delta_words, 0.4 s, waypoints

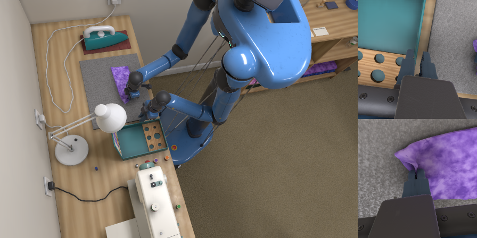R -17 1448 735, -9 100 0, -36 -3 93, 2. L 51 1355 570, -39 91 -12, -28 0 96, 14. Base. Camera 2375, 17 91 39, 98 -19 0

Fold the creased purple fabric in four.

R up 1 tipaway 0 open 1 L left 1 B500500500
